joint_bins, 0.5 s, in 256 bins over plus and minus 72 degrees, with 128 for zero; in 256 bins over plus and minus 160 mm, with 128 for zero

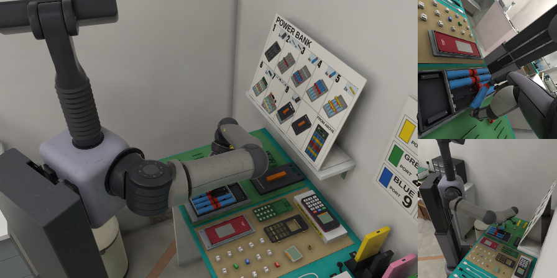R joints 78 27 75 77 112 92 47, 415 -80 58, 0 0 -100, -100 -1 0, 40, tips 13 6 105, 13 78 107, 5 38 53, -9 36 47. Torso joints 841. Base. Camera -285 -596 1052, 59 45 -67, 61 -79 0

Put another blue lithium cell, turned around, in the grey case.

123 144 134 133 133 113 151 78 128 128 128 128 128 128 128 128 128 128 128 128 128 128 128 128
